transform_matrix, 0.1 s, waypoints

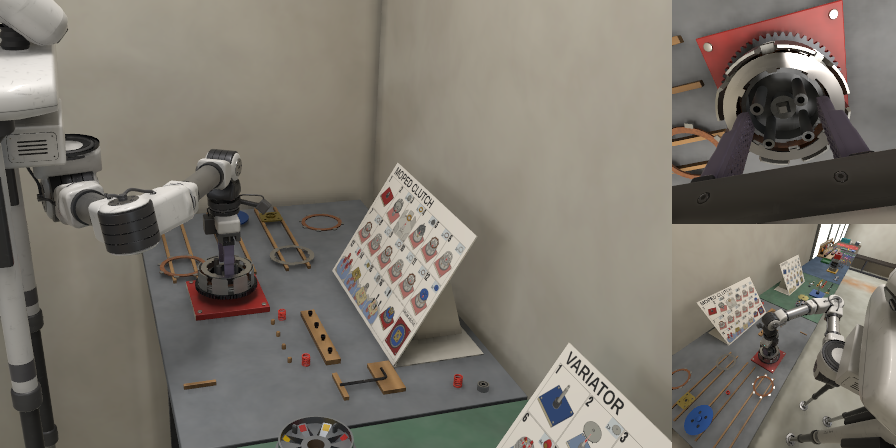R 547 -52 90, 0 -1 -100, -1 -100 1, 61. Base. Camera 270 -1681 903, 28 87 -40, 95 -30 3
matrix: 1.000 -0.011 0.004 0.547 -0.011 -1.000 -0.010 -0.052 0.005 0.010 -1.000 0.090; gripper: 0.061
base: 0.000 0.000 0.000

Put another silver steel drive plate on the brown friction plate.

matrix: 1.000 -0.020 0.003 0.547 -0.020 -1.000 -0.001 -0.052 0.003 0.001 -1.000 0.085; gripper: 0.063
